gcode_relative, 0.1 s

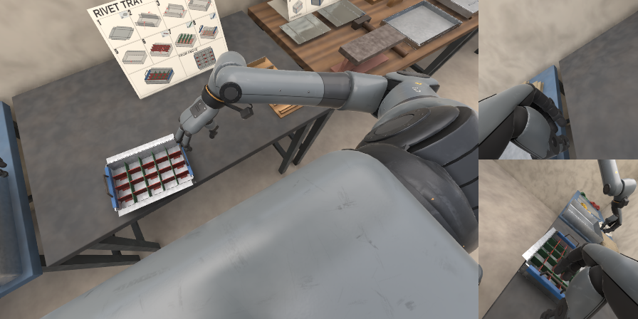R 424 -84 930, 4 6 -100, 2 100 6, 60, tips 17 9 124, 27 85 125, 6 85 125, -13 40 66. L 597 414 949, 0 0 -100, -96 -28 0, 12, tips 16 -32 123, 25 -61 125, 6 -61 125, -13 -40 67. Base. Camera 103 -30 1457, 36 -21 -91, -50 -87 0

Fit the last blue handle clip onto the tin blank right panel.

T1 G91 G1 X-3.9 Y-12.0 Z4.9 A0.0 B0.0 C0.0 S62.4
